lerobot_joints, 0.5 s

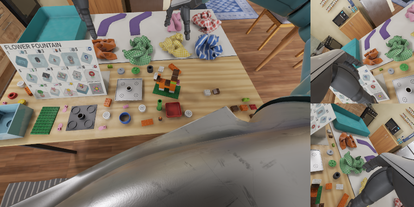R joints 81 67 -68 111 72 -69 29, 500 -303 346, 0 0 -100, 97 26 0, 96, tips 15 -12 123, 21 106 124, 4 106 125. L joints 98 10 -73 89 58 -98 72, 519 -4 431, 0 0 -100, -100 0 0, 80, tips 15 12 123, 18 -106 124, 4 -60 109. Torso joints 407. Base. Camera 96 -26 644, 42 -19 -89, -41 -91 0
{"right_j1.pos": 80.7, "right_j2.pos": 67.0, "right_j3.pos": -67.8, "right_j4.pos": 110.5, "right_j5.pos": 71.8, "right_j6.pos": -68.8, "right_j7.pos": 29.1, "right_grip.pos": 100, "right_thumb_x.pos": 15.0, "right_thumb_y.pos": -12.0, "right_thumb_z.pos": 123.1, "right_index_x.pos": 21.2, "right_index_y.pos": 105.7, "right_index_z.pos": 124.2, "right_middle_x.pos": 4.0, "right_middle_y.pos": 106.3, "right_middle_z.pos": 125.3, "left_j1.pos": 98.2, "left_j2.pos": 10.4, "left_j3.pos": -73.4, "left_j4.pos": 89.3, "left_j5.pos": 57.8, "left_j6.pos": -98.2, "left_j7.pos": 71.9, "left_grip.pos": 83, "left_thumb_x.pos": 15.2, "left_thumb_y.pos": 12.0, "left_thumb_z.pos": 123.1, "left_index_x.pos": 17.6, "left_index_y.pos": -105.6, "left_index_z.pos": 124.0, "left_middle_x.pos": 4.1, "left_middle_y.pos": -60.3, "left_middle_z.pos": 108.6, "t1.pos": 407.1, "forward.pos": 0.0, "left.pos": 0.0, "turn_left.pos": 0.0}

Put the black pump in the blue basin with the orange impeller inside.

{"right_j1.pos": 80.7, "right_j2.pos": 67.0, "right_j3.pos": -67.8, "right_j4.pos": 110.5, "right_j5.pos": 71.8, "right_j6.pos": -68.8, "right_j7.pos": 29.1, "right_grip.pos": 100, "right_thumb_x.pos": 15.0, "right_thumb_y.pos": -12.0, "right_thumb_z.pos": 123.1, "right_index_x.pos": 21.2, "right_index_y.pos": 105.6, "right_index_z.pos": 124.3, "right_middle_x.pos": 4.0, "right_middle_y.pos": 106.3, "right_middle_z.pos": 125.3, "left_j1.pos": 97.2, "left_j2.pos": 10.8, "left_j3.pos": -73.7, "left_j4.pos": 91.1, "left_j5.pos": 57.5, "left_j6.pos": -97.3, "left_j7.pos": 71.5, "left_grip.pos": 74, "left_thumb_x.pos": 15.2, "left_thumb_y.pos": 12.0, "left_thumb_z.pos": 123.1, "left_index_x.pos": 14.8, "left_index_y.pos": -103.9, "left_index_z.pos": 124.0, "left_middle_x.pos": 6.1, "left_middle_y.pos": -43.3, "left_middle_z.pos": 74.6, "t1.pos": 407.1, "forward.pos": 0.0, "left.pos": 0.1, "turn_left.pos": 0.0}
